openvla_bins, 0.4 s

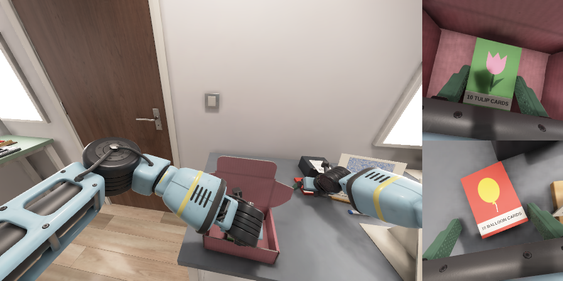R 451 230 656, 14 48 87, 97 10 -21, 104. L 95 298 482, 10 55 83, 98 9 -18, 69. Base. Camera 528, 0 -88 -47

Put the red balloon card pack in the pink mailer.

128 128 128 128 129 127 227 129 128 128 128 128 128 204 128 128 128
